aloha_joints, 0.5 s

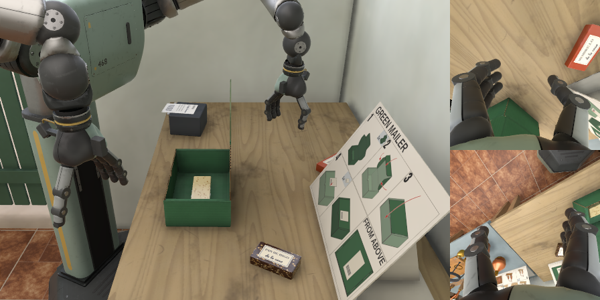R joints -5 122 8 126 -70 26 45, 383 -416 1002, 0 0 -100, 0 100 0, 126, tips 0 -75 145, 23 74 147, 0 74 147, -23 74 147. L joints 116 34 -126 94 -69 21 -49, 558 241 908, -4 1 -100, 96 -28 -4, 81, tips 0 50 145, 23 -49 147, 0 -49 147, -23 -49 147. Torso joints 677. Base. Camera 890 -877 1465, -38 78 -50, 90 43 0
[2.018, 0.594, -2.195, 1.646, -1.211, 0.371, -0.858, 0.64, 0.000, 0.050, 0.145, 0.023, -0.049, 0.147, 0.000, -0.049, 0.147, -0.023, -0.049, 0.147, -0.095, 2.133, 0.133, 2.203, -1.230, 0.454, 0.778, 1.00, 0.000, -0.075, 0.145, 0.023, 0.074, 0.147, 0.000, 0.074, 0.147, -0.023, 0.074, 0.147, 0.677, 0.000, 0.000, 0.000]

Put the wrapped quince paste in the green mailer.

[1.852, 0.295, -2.293, 1.010, -1.147, 0.571, -1.212, 0.65, 0.000, 0.051, 0.145, 0.023, -0.049, 0.147, 0.000, -0.049, 0.147, -0.023, -0.049, 0.147, -0.093, 2.132, 0.132, 2.203, -1.232, 0.454, 0.777, 1.00, 0.000, -0.075, 0.145, 0.023, 0.074, 0.147, 0.000, 0.074, 0.147, -0.023, 0.074, 0.147, 0.677, 0.000, 0.000, 0.000]
